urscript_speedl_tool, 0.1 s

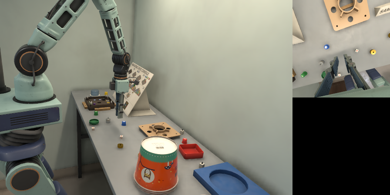R -107 441 1074, 0 100 0, 39 0 -92, 24. Base. Camera 543, 2 31 95, 100 -7 0

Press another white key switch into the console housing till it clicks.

speedl(in_tool([0.111, 0.171, -0.047, -0.01, 0.01, 0.62]), a=5)
rq_move(199)
set_base([0.000, 0.000, 0.00])
